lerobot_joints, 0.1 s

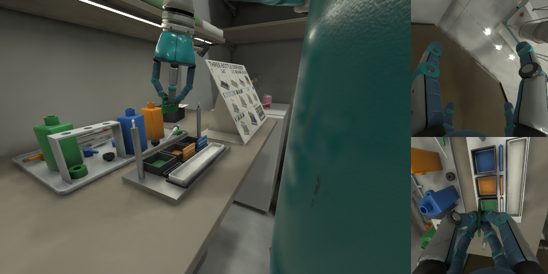R joints 71 96 -62 130 -88 79 104, 383 -372 170, 24 -3 -97, -61 77 -18, 4, tips 0 -9 123, 8 0 123, 0 8 123, -9 0 122. L joints 85 96 -58 114 -66 103 -48, 358 397 278, 0 0 -100, 0 -100 0, 126, tips 0 73 123, 73 0 123, 0 -73 123, -73 0 123. Torso joints 476. Base. Head -60 20. Camera 123 -80 219, 47 -81 -35, -86 -51 0
{"right_j1.pos": 71.4, "right_j2.pos": 96.0, "right_j3.pos": -61.7, "right_j4.pos": 129.8, "right_j5.pos": -88.2, "right_j6.pos": 79.2, "right_j7.pos": 103.6, "right_grip.pos": 3, "right_thumb_x.pos": 0.0, "right_thumb_y.pos": -8.5, "right_thumb_z.pos": 122.7, "right_index_x.pos": 8.3, "right_index_y.pos": 0.0, "right_index_z.pos": 123.2, "right_middle_x.pos": 0.0, "right_middle_y.pos": 8.5, "right_middle_z.pos": 122.7, "right_ring_x.pos": -9.0, "right_ring_y.pos": 0.0, "right_ring_z.pos": 121.8, "left_j1.pos": 84.7, "left_j2.pos": 95.7, "left_j3.pos": -58.2, "left_j4.pos": 113.8, "left_j5.pos": -66.2, "left_j6.pos": 103.0, "left_j7.pos": -48.2, "left_grip.pos": 100, "left_thumb_x.pos": 0.0, "left_thumb_y.pos": 72.7, "left_thumb_z.pos": 123.1, "left_index_x.pos": 72.8, "left_index_y.pos": 0.0, "left_index_z.pos": 123.1, "left_middle_x.pos": 0.0, "left_middle_y.pos": -72.8, "left_middle_z.pos": 123.1, "left_ring_x.pos": -72.8, "left_ring_y.pos": 0.0, "left_ring_z.pos": 123.1, "t1.pos": 475.7, "forward.pos": 0.0, "left.pos": 0.0, "turn_left.pos": 0.0, "pan.pos": -59.5, "tilt.pos": 20.5}

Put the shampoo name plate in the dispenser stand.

{"right_j1.pos": 71.4, "right_j2.pos": 95.4, "right_j3.pos": -61.8, "right_j4.pos": 129.9, "right_j5.pos": -88.4, "right_j6.pos": 79.7, "right_j7.pos": 104.1, "right_grip.pos": 0, "right_thumb_x.pos": 0.0, "right_thumb_y.pos": 2.5, "right_thumb_z.pos": 116.1, "right_index_x.pos": -9.6, "right_index_y.pos": -1.0, "right_index_z.pos": 111.3, "right_middle_x.pos": 2.0, "right_middle_y.pos": -6.6, "right_middle_z.pos": 113.7, "right_ring_x.pos": 4.0, "right_ring_y.pos": -1.0, "right_ring_z.pos": 113.9, "left_j1.pos": 84.7, "left_j2.pos": 95.8, "left_j3.pos": -58.2, "left_j4.pos": 113.8, "left_j5.pos": -66.2, "left_j6.pos": 103.0, "left_j7.pos": -48.2, "left_grip.pos": 100, "left_thumb_x.pos": 0.0, "left_thumb_y.pos": 72.7, "left_thumb_z.pos": 123.1, "left_index_x.pos": 72.8, "left_index_y.pos": 0.0, "left_index_z.pos": 123.1, "left_middle_x.pos": 0.0, "left_middle_y.pos": -72.8, "left_middle_z.pos": 123.1, "left_ring_x.pos": -72.8, "left_ring_y.pos": 0.0, "left_ring_z.pos": 123.1, "t1.pos": 475.7, "forward.pos": 0.0, "left.pos": 0.0, "turn_left.pos": 0.0, "pan.pos": -59.5, "tilt.pos": 20.5}
